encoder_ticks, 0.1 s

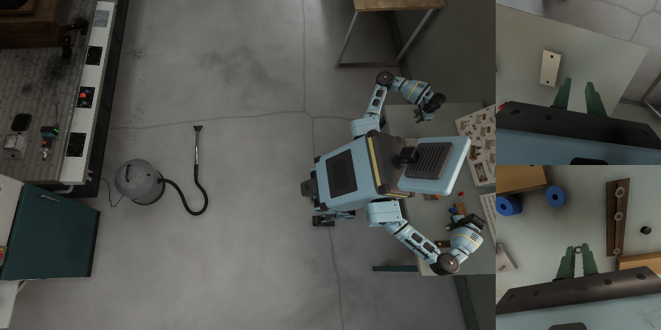R joints 132 55 -105 102 95 -84 43, 517 -308 68, 0 0 -100, 6 -100 0, 14. L joints 141 71 -95 114 -78 100 44, 442 368 168, 0 0 -100, 1 100 0, 27. Torso joints 360. Base. Camera -641 -495 1793, -1 35 -94, 100 -4 -2
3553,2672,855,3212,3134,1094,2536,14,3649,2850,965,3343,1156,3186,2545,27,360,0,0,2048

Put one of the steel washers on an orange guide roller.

3551,2605,864,3218,3146,1102,2660,0,3647,2851,964,3343,1155,3184,2544,27,361,0,0,2048
